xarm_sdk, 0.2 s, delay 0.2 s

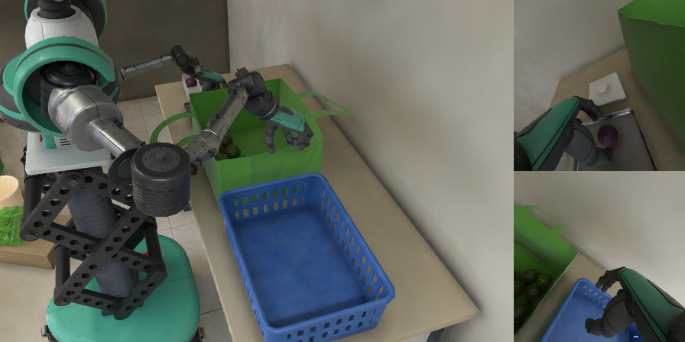R 487 -221 272, -1 -1 -100, 100 -1 -1, 58, tips 15 10 125, 24 83 125, 6 83 126, -10 41 66, -21 39 60. L 437 349 61, 3 -14 -99, -97 -25 1, 57, tips 15 -11 124, 24 -82 126, 7 -83 125, -10 -40 66, -21 -39 59. Base. Camera 146 -1065 990, 22 72 -66, 95 -30 0
right.set_servo_cartesian([486.8, -221.3, 272.2, -179.7, 0.4, 89.3])
right.set_gripper_position(511)
right.move_thumb(15.2, 10.4, 124.6)
right.move_index(24.0, 83.0, 125.4)
right.move_middle(6.3, 83.2, 125.8)
right.move_ring(-9.7, 40.6, 65.7)
right.move_little(-20.9, 38.7, 59.9)
left.set_servo_cartesian([437.0, 348.7, 61.1, 179.4, -8.0, -75.4])
left.set_gripper_position(501)
left.move_thumb(14.8, -11.0, 124.4)
left.move_index(23.8, -82.5, 125.6)
left.move_middle(6.6, -82.6, 125.4)
left.move_ring(-9.9, -40.1, 65.7)
left.move_little(-21.5, -39.2, 59.3)
base.move(0.0, 0.0, 0.0)

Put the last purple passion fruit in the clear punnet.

right.set_servo_cartesian([486.9, -221.1, 272.2, -179.7, 0.4, 89.3])
right.set_gripper_position(513)
right.move_thumb(15.2, 10.0, 124.6)
right.move_index(24.1, 82.3, 125.4)
right.move_middle(6.3, 83.7, 125.8)
right.move_ring(-9.7, 40.6, 65.8)
right.move_little(-20.6, 38.8, 60.0)
left.set_servo_cartesian([436.3, 348.6, 34.5, 179.6, -8.0, -75.4])
left.set_gripper_position(505)
left.move_thumb(14.8, -10.3, 124.4)
left.move_index(23.8, -82.1, 125.6)
left.move_middle(5.8, -82.4, 125.5)
left.move_ring(-10.0, -40.2, 65.0)
left.move_little(-21.4, -39.4, 59.3)
base.move(0.0, -0.1, 0.0)
